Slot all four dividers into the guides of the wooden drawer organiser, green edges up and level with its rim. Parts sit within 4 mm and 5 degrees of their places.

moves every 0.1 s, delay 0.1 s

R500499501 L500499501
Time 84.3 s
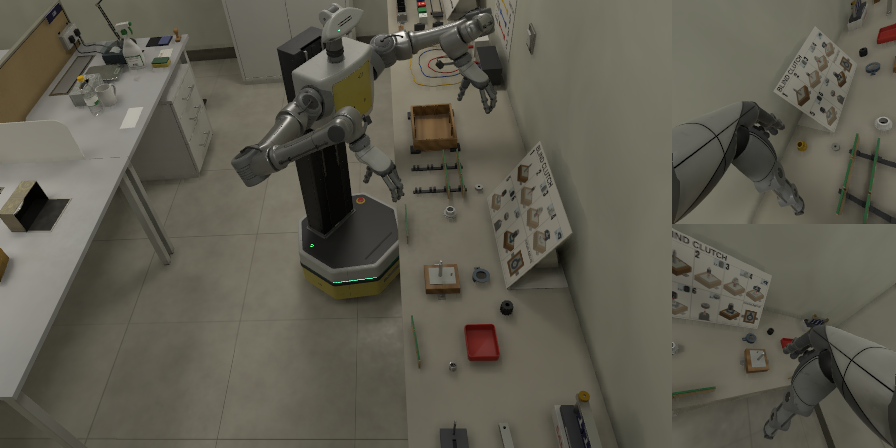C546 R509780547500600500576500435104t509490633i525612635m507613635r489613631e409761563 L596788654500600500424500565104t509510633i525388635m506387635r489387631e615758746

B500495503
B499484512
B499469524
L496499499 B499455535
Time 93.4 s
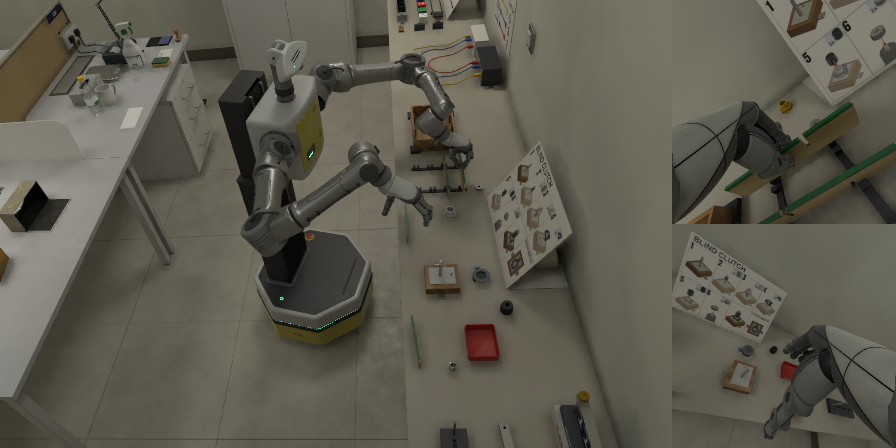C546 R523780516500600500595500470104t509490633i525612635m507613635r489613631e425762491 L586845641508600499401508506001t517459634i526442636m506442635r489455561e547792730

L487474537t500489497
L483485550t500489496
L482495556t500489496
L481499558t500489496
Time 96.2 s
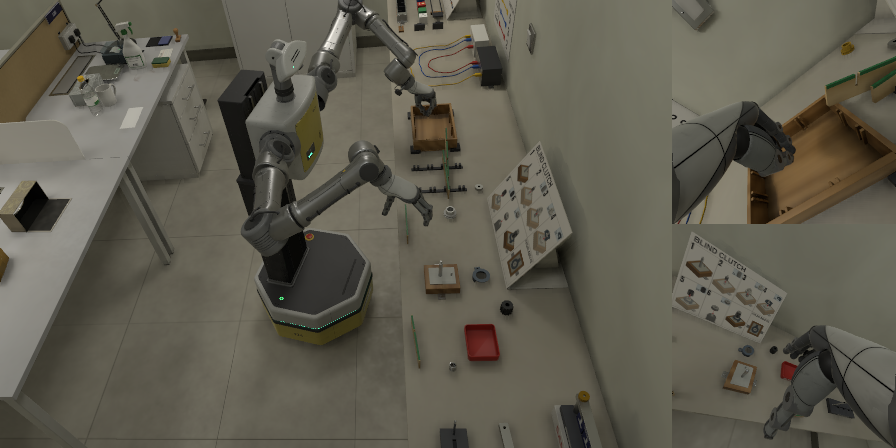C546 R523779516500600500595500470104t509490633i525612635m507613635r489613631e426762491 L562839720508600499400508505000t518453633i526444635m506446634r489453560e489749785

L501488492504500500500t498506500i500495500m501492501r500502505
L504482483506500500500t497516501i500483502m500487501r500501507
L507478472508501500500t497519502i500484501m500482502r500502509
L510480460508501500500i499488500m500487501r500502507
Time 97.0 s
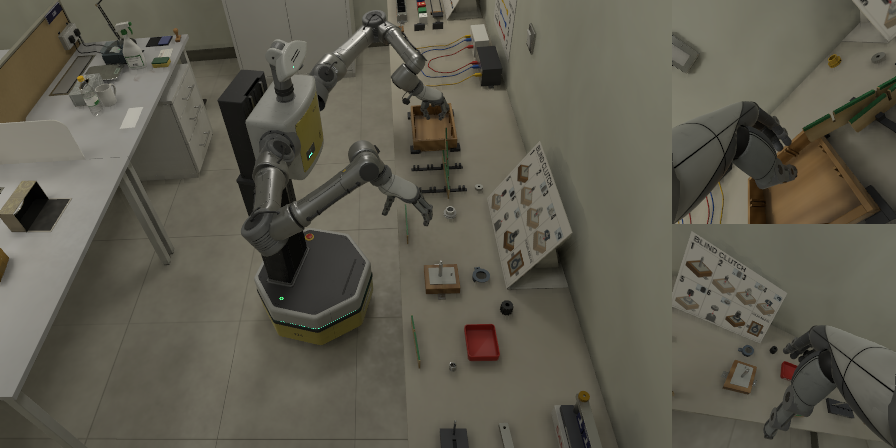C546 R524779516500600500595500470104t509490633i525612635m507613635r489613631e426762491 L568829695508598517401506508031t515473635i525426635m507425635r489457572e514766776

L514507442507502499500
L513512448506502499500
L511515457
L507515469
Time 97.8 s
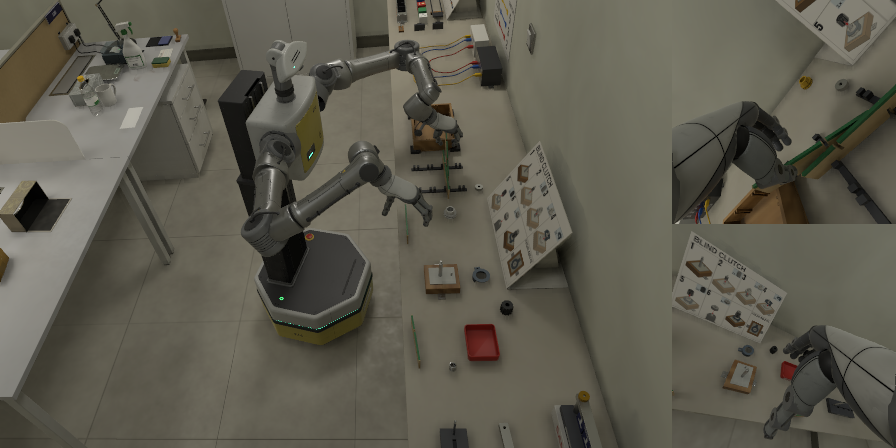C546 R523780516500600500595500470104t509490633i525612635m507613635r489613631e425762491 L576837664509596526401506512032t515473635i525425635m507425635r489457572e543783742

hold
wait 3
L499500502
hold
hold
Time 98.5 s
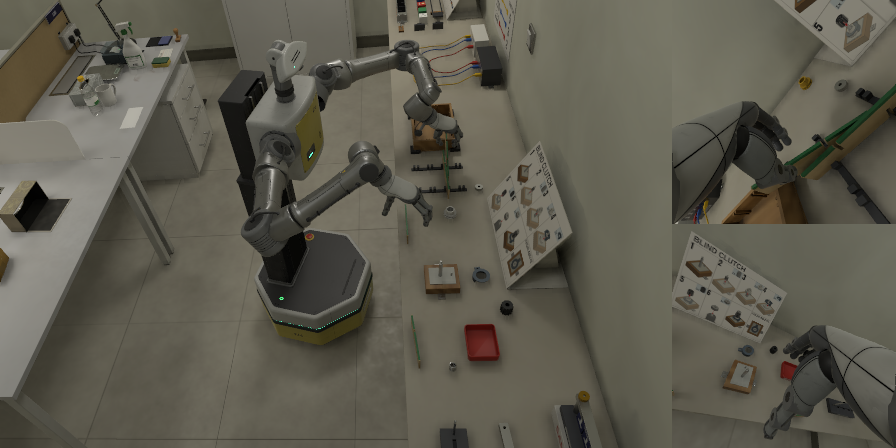C546 R523780516500600500595500470104t509490633i525612635m507613635r489613631e425762491 L576838664509596525401506512032t515473635i525425635m507425635r489457572e543783742

hold
L500505502t500496499i500501500m500501500
L500510504t501492498i500503499m500503499r500500498
L499515505t501496500i500503500m500503500r500499500
L499515506500500499500t500497500i500504500m500504500
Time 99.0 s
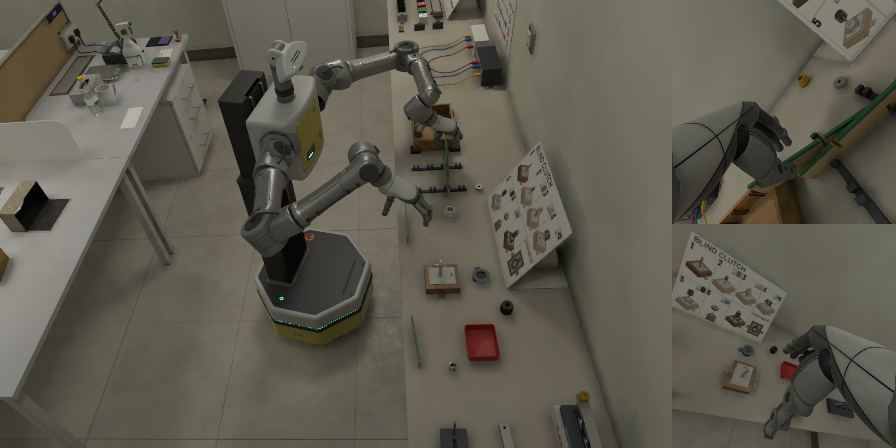C546 R523780516500600500595500470104t509490633i525612635m507613635r489613631e425762491 L576841665509596525401506512025t516468633i525427635m507427635r489457571e543784743

L499514505t500499501m500504501r500500501
L499511504t500497500i500505500m500505500
L499506502t500497500i500504500m500505500
Lt500499500i501500500m500501500
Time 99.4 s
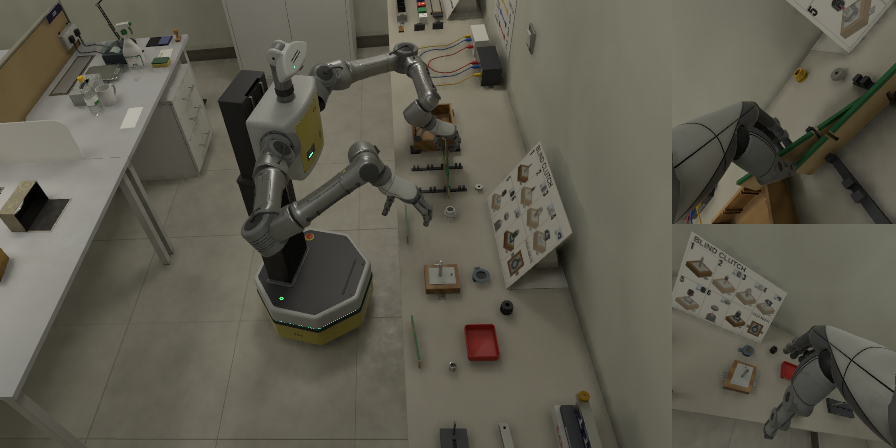C546 R523780516500600500595500470104t509490633i525612635m507613635r489613631e425762491 L576846667509596525401506512017t516466634i525432635m507433635r489456572e542787744

Lt500495499i500501499m500503499r500500499
Lt500500501i500501500m500502500r500500499
Lt500497500i500504500m500505500r499500500
Lt500497500m500504500r500500501
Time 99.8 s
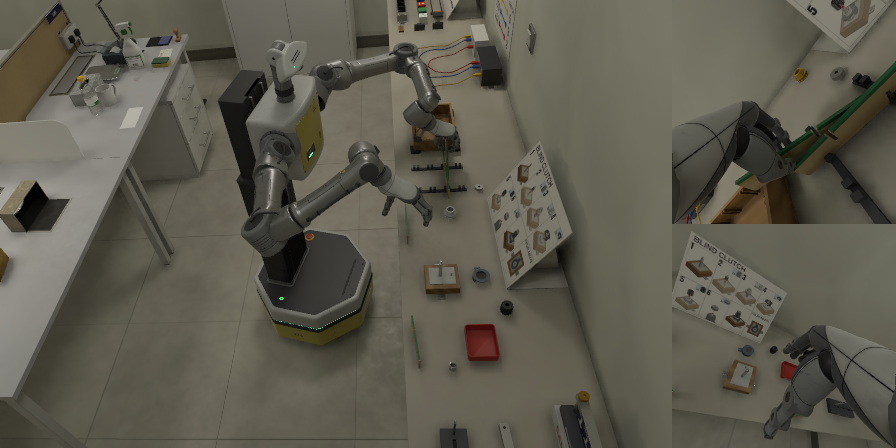C546 R523780516500600500595500470104t509490633i525612635m507613635r489613631e425762491 L576846667510596525401507512013t516464634i526434635m507436635r489457571e542787744

Lt501495500i500504500m500505500
Lt501496500i500504500m500505500
Lt501496500i500504500m500505500
Lt500501500i500504500m500500499
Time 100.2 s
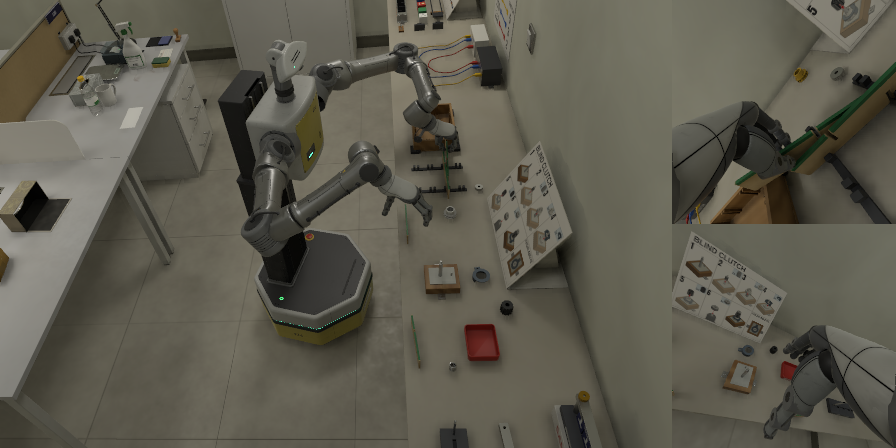C546 R523780516500600500595500470104t509490633i525612635m507613635r489613631e425762491 L576846667510596525401507513004t517460635i526439635m507441636r489457572e542787744

Li500504500m500499499
Li500505500
Lt501494498i499501499m500503499r500500499
Lt501487496i499502498m500506498r500500497
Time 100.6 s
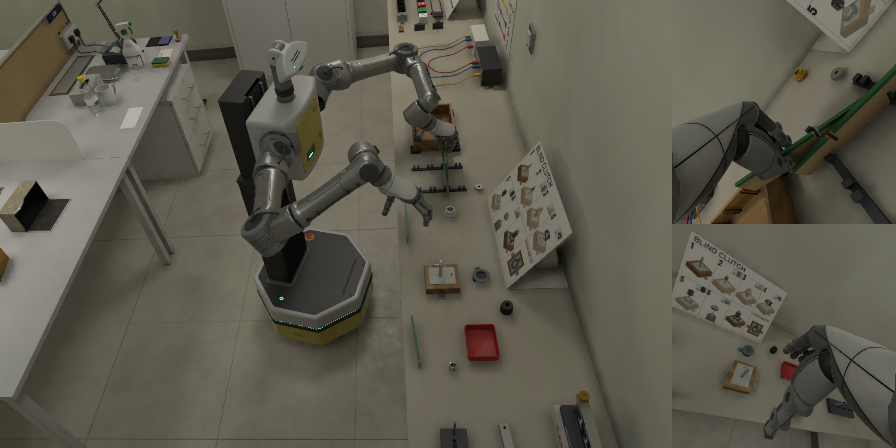C546 R523780516500600500595500470104t509490633i525612635m507613635r489613631e425762491 L576846667510596525401507512004t516462635i526443636m507441635r489457572e542787744

Lt502483494i498504497m499507497
L500497501t501485495i499506498r500500497
L501494501499499500500t501486495m499507497r500500497
L502489502495499500500t501487496r500500497
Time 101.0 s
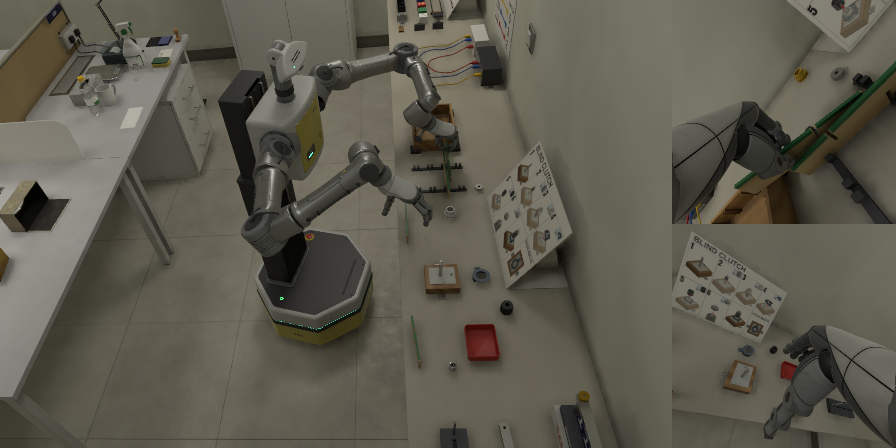C546 R523780516500600500595500470104t509490633i525612635m507613635r489613631e425762491 L576846667510596525401507512000t517458634i526441635m506442635r489456568e542787744

L502486504491499501500t501487496i498507497r500500497
L501483506489498501500t501487496r500499497
L500482507487498501500t501486495r500499497
L499483510486498501500t501486495r500499497
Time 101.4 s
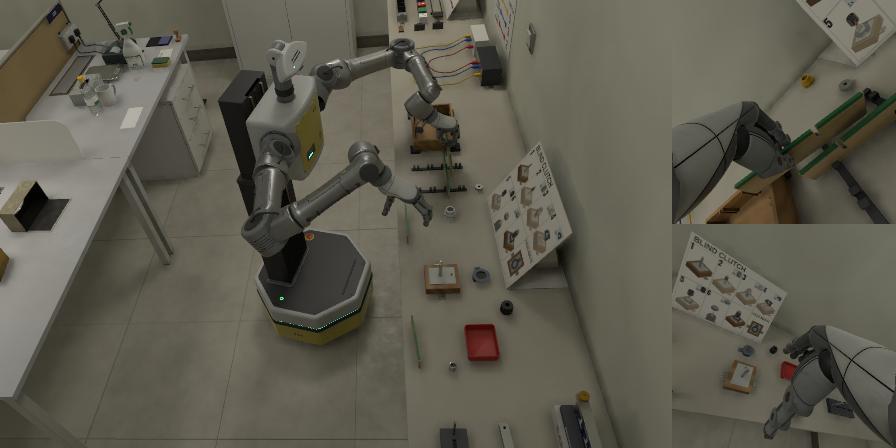C546 R523780516500600500595500470104t509490633i525612635m507613635r489613631e425762491 L577841667508598516401507510000t517458634i525441635m506443635r489456565e539784749

L498485512487498501500t501486495r500499497
L498490509492498500500t501487496
Lt501487496r500499499
Lt500487496r500499499
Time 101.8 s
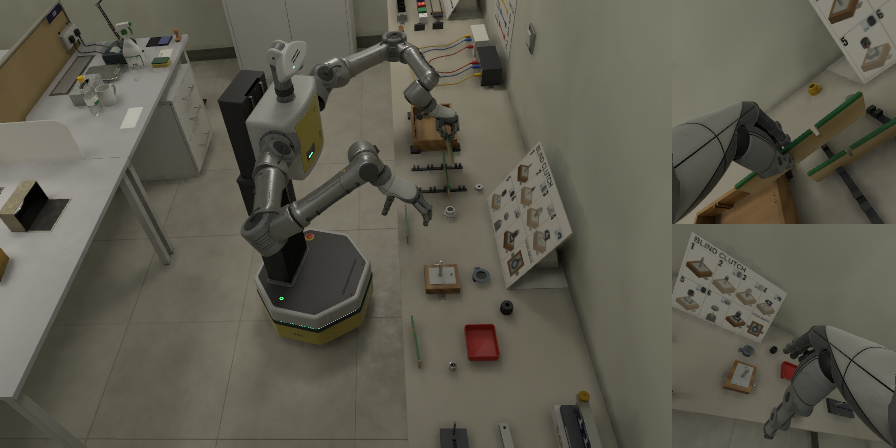C546 R523779516500600500595500470104t509490633i525612635m507613635r489613631e425762491 L577835670507600499400507506000t517458634i525441635m506443635r489455561e533781759

Lt500486495
Lt500486495
Lt500486495
L498499506t500487496
L496500513500501501500t500487496
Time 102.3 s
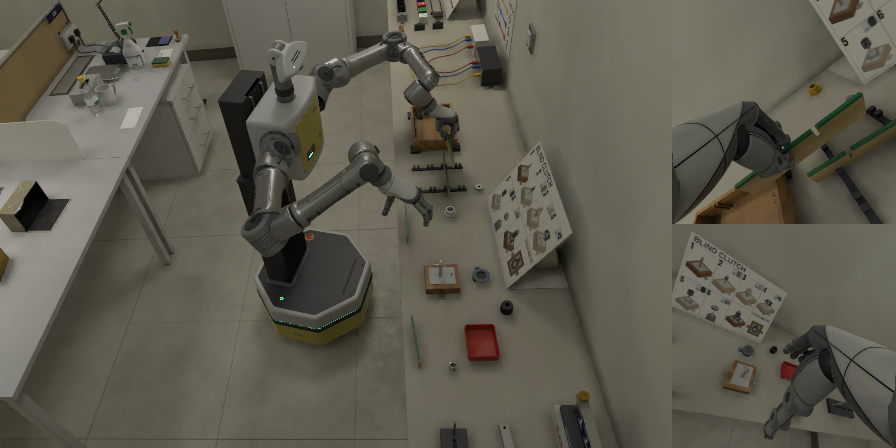C546 R523780516500600500595500470104t509490633i525612635m507613635r489613631e426762491 L577835670507600499400507505000t517458634i525441635m506442635r489454560e532781759

L493500523t500487496
L489499532499501501500t500487495
L487499541499501500500t500487495
L485499548499502500500t500487495
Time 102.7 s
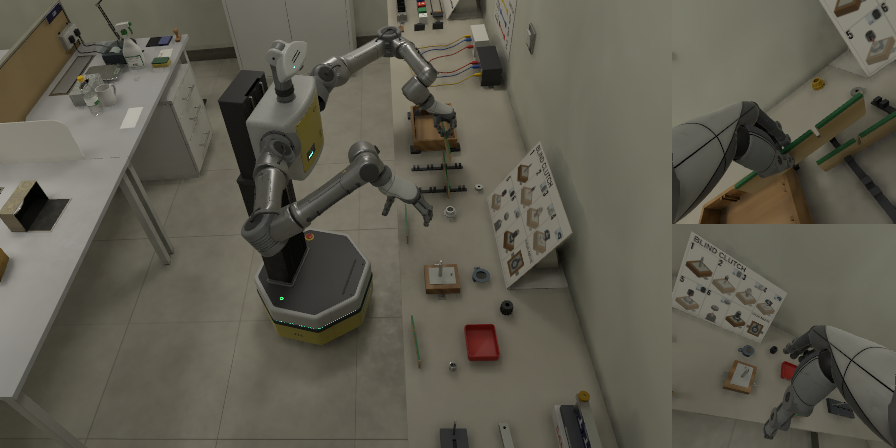C546 R523780516500600500595500470104t509490633i525612635m507613635r489613631e425762491 L575836679506600499400506507000t517458634i525441635m506442635r489454560e526777766

L484500551500502501500t500487496i499506498
L484500552500502501500t500487496
L485500552t499487496
L484501552499502501500t499487495
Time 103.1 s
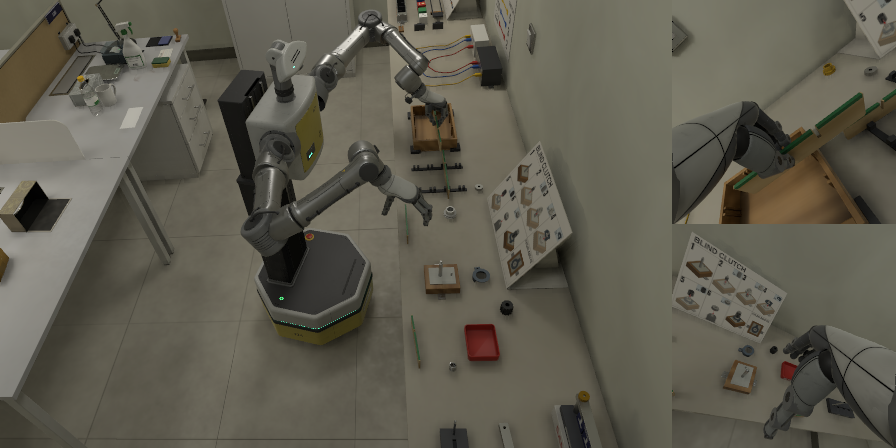C546 R523779516500600500595500470104t509490633i525612635m507613635r489613631e425762491 L570836696505600499401505509000t517458634i526441635m506443635r489454560e507764780

L485502548t499487495
L487503541t499487495
L490505532500501500500t499487496
L493505523t499487496
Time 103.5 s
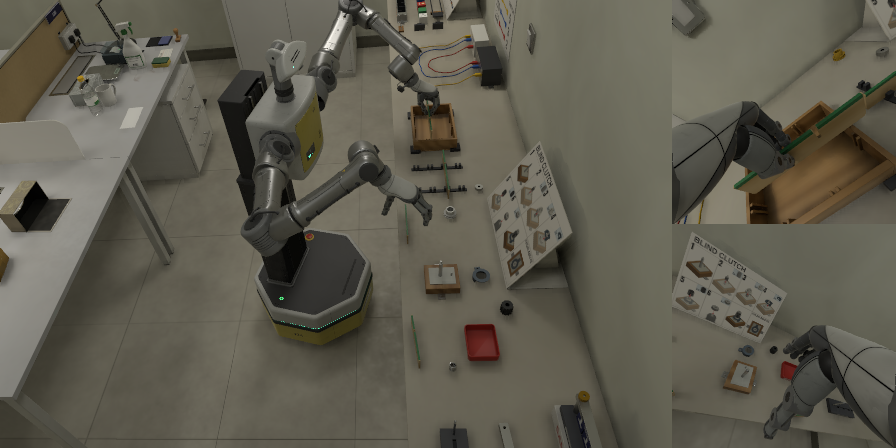C546 R523779516500600500595500470104t509490633i525612635m507613635r489613631e426762491 L563837719505600498401505511000t517458634i526441635m506443635r489454560e489748785

L496503514t499487496
Lt499487495
Lt499487495
Lt499487495
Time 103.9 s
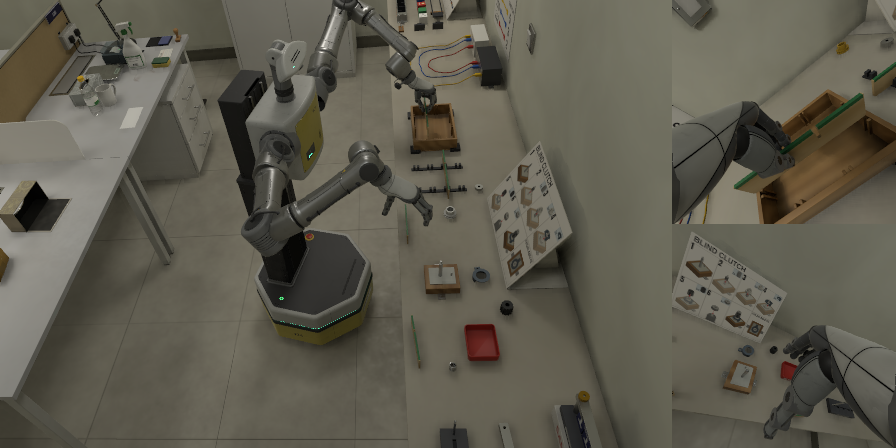C546 R523779516500600500595500470104t509490633i525612635m507613635r489613631e426762491 L562838725505600497401505512000t517458634i526441635m506443635r489454560e484744785

Lt499487496
Lt499487496
L498499500t499487496
L498499499t498487495
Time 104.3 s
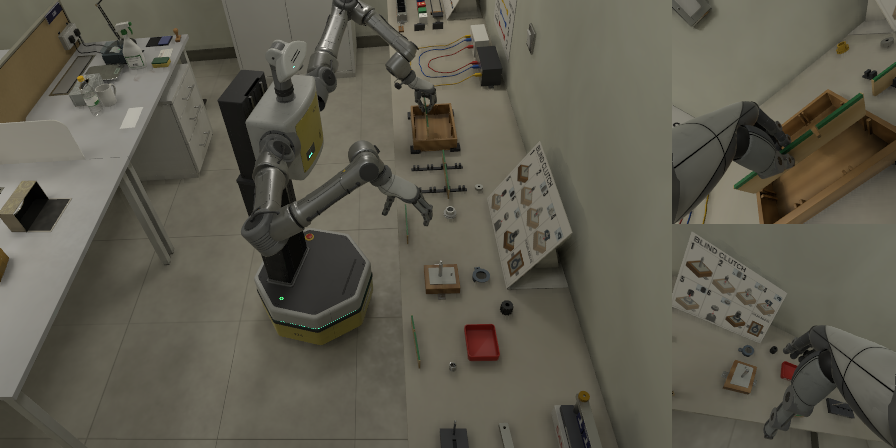C546 R523779516500600500595500470104t509490633i525612635m507613635r489613631e426762491 L562838725505600498401505512000t517458634i526441635m506443635r489454560e484744785

Lt498487495
Lt498487495
Lt498487495
Lt498487496
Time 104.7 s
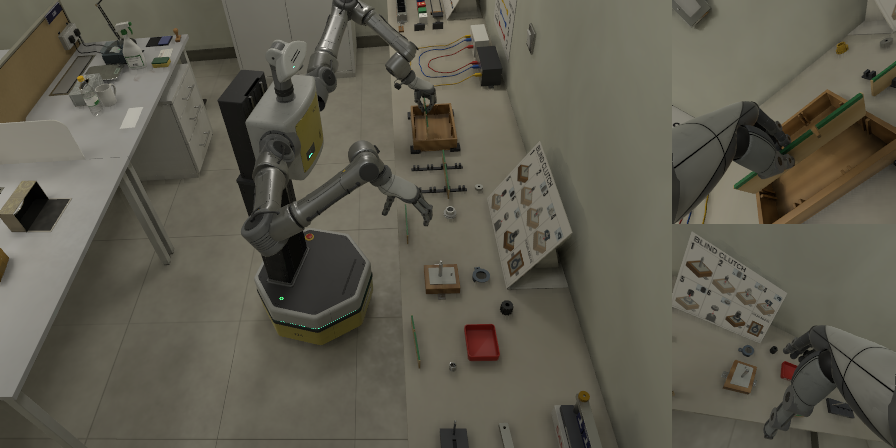C546 R523779516500600500595500470104t509490633i525612635m507613635r489613631e426762491 L562838725505600498401505512000t517458634i526441635m506443635r489454560e484744785

L499500500t498487496
L499502500t498487496
L499504500499500500500t498487495m500507496
L500505500t498487495
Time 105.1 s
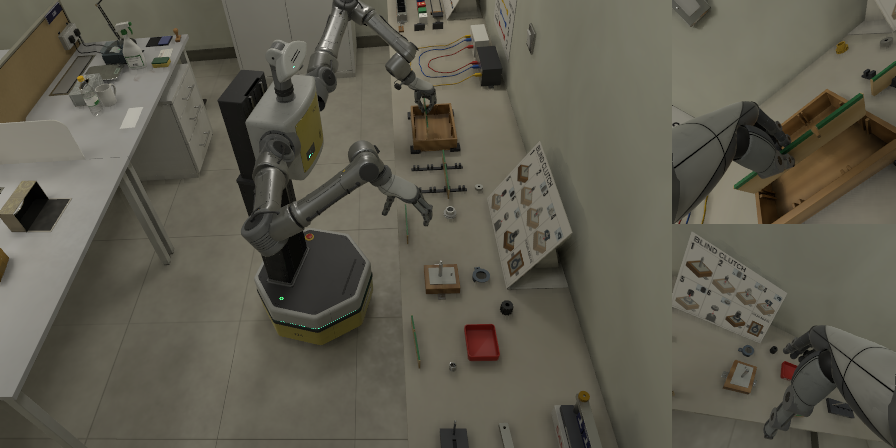C546 R523779516500600500595500470104t509490633i525612635m507613635r489613631e426762491 L562839725505600498401505512000t517458634i526441635m506443635r489454560e484744785

L500505500t498487495
L499505500t498487496
L498506500t498487496
L498507500t498487496
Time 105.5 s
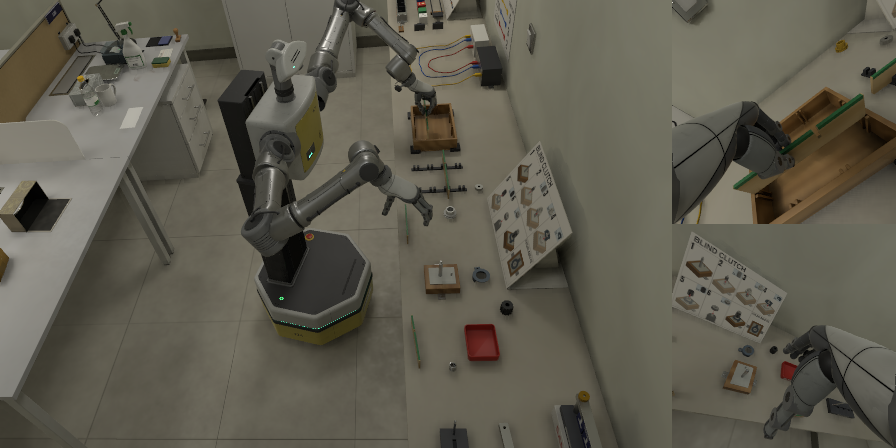C546 R523779516500600500595500470104t509490633i525612635m507613635r489613631e426762491 L562842725504600497401505512000t517459634i526441635m507443634r489454560e486745785

L499507501t498487495
L499506500t498487495
L499505500t498487495
Lt498487496
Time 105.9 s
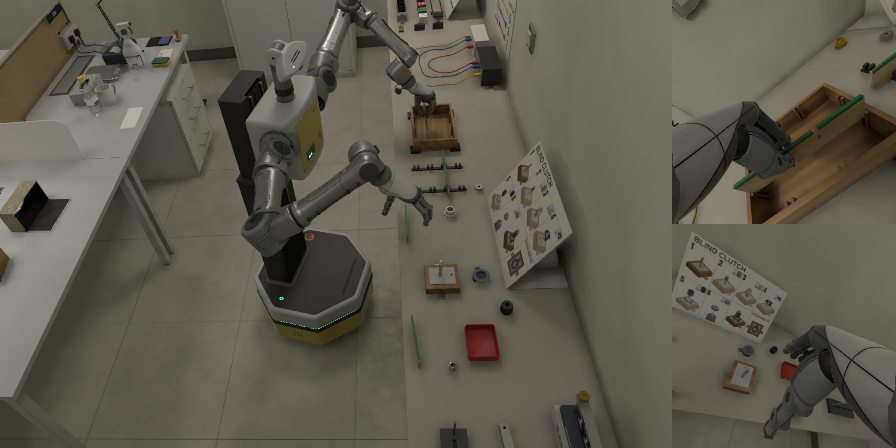C546 R523779516500600500595500470104t509490633i525612635m507613635r489613631e426762491 L562845725504600497401505512000t517459634i526441635m507443634r489454560e487747785

Lt498487496
Lt498487496
Lt498487495
Lt498487496m499506497
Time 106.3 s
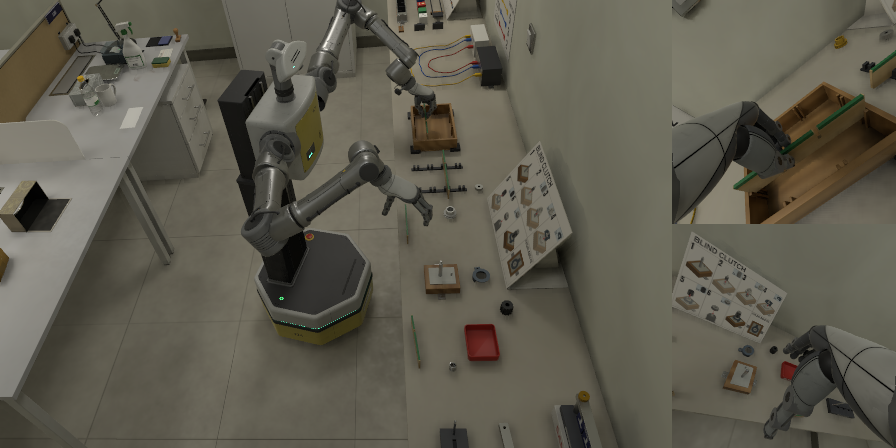C546 R523779516500600500595500470104t509490633i525612635m507613635r489613631e426762491 L562845725504600497401505512000t517459634i526441635m507443634r489454560e487748785

L500502500499500502500t497488496i499505498
L501504501498500503500t497489496
L501505501498500502500t497489496
L499506501t497489496
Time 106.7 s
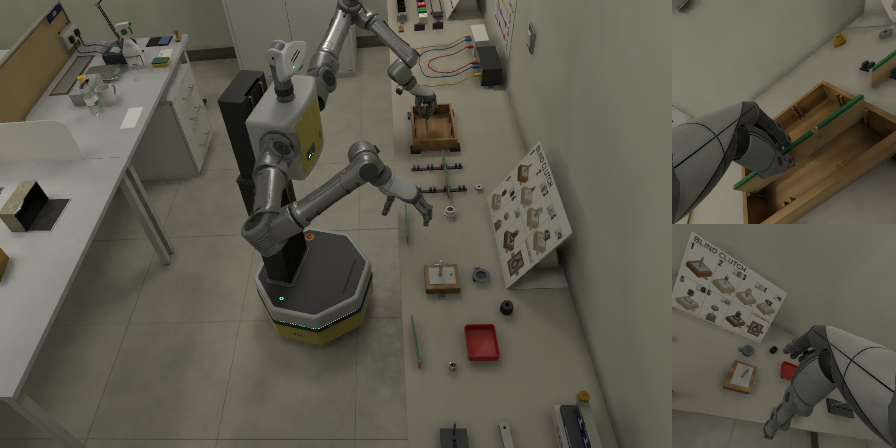C546 R523779516500600500595500470104t509490633i525612635m507613635r489613631e426762491 L562847725502600495401502512001t517459634i526442635m507443634r489454560e488749785

L498508500t497489496
L499510500t497489497i499504499m500505498
L499510500t497489497
L499510500t497489496
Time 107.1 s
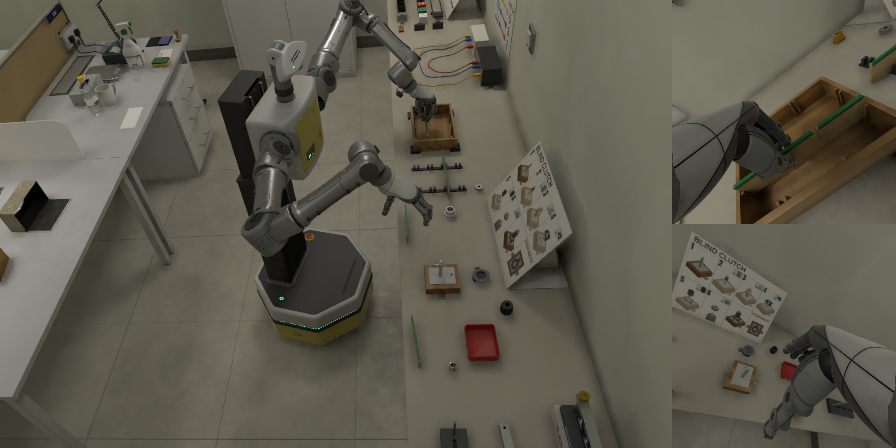C546 R523779516500600500595500470104t509490633i525612635m507613635r489613631e426762491 L562850725502600495401502512001t517459634i526441635m507443634r489454560e489751785

L499509500t497490496i499505498
L499507500t497490496m499506497
L499503500500500500500t497490497
Lt497489496i499504498
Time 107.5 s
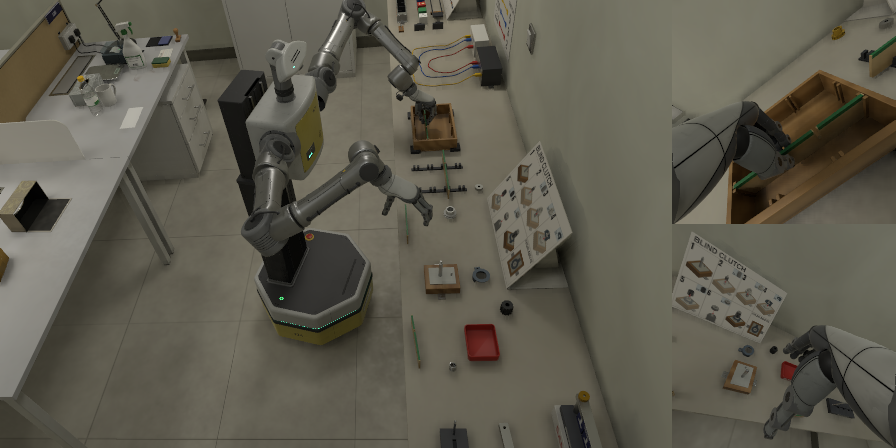C546 R523779516500600500595500470104t509490633i525612635m507613635r489613631e426762491 L562854725502600495401502512001t517459634i526442635m507443635r489454560e491753786

L499500500t497489497
Lt497489497
Lt498492497i499503499m499504498
Lt499497499i500501500m500501500
Lt500500499i500499500m500499500
Lt500501500
Li500499500m500499500
Lt500501500i500499500m500499500
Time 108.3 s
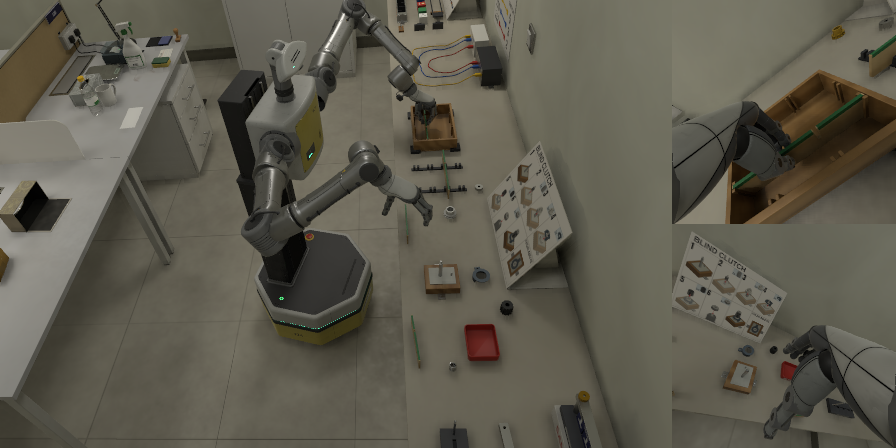C546 R523779516500600500595500470104t509490633i525612635m507613635r489613631e426762491 L562854725501600495401502512003t517461634i526441635m507442635r489454560e491754786

Lt500503500i500497500m500497500
Lt499504500i500496500m500496500
Lt500503500m500495500r500501503
Lt500501500i500497500m500496500r500501506
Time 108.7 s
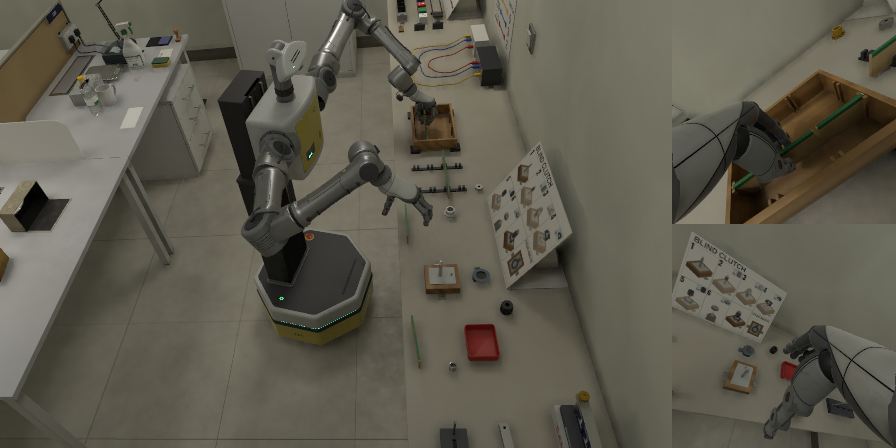C546 R523779516500600500595500470104t509490633i525612635m507613635r489613631e426762491 L562854725501600495401502512010t516464634i525437635m507438635r489454560e491754786

L499498500m500497500r500501507
L499492500t499503500i500495501m500495501r500501506
L499485500t500501500i500498501m500498501r500501505
L499476500t499504500i500496500m500495500r500501504
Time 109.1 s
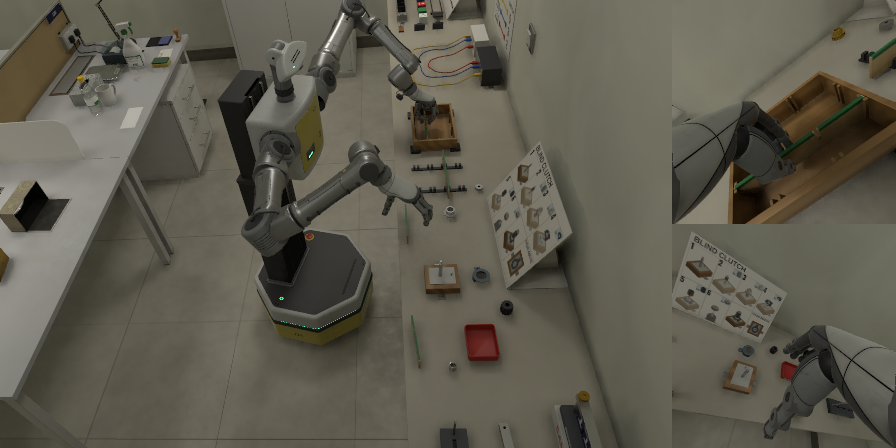C546 R523779516500600500595500470104t509490633i525612635m507613635r489613631e426762491 L562852725501600495401502512017t516466634i525433636m507433635r489456568e490753786

L499469500t499507500i500494500m500493500
L499461500i500493500
L499457500m500496500
L499455500
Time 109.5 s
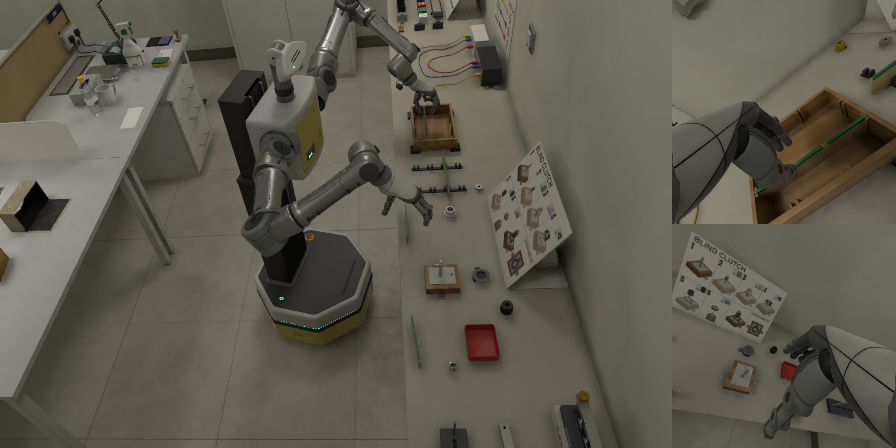C546 R523779516500600500595500470104t509490633i525612635m507613635r489613631e426762491 L562839725502600495401502512030t515473634i525426636m507426635r489456571e485745785

L499457500
L499465500
L499476500
L500488501
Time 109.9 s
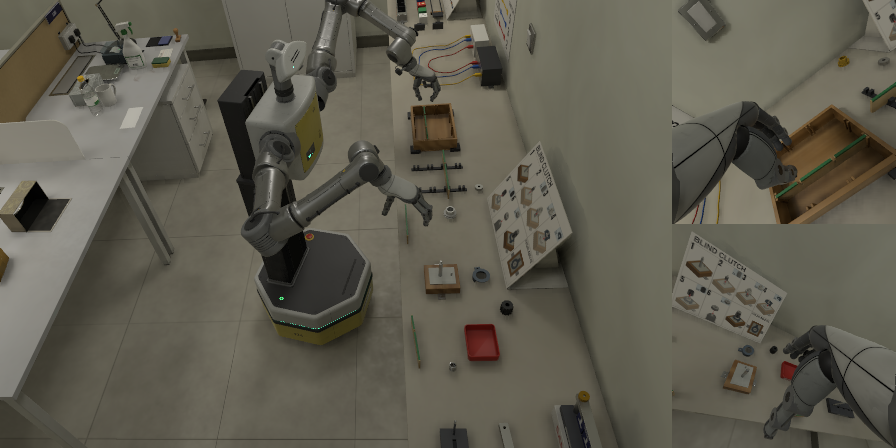C546 R523779516500600500595500470104t509490633i525612635m507613635r489613631e426762491 L562823725502600495401502512032t515473634i525425636m507425635r489456571e478736783

L500496501
hold
hold
B500499500
